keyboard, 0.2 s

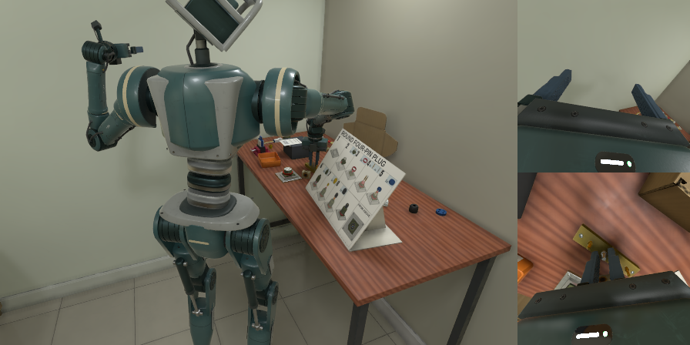R 241 637 1330, 0 100 1, 95 0 -31, 17. L -514 114 1280, 8 7 99, 100 -2 -8, 110. Base. Camera 674, -1 46 89, 100 3 0

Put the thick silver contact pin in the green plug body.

R> r1 k1 x17
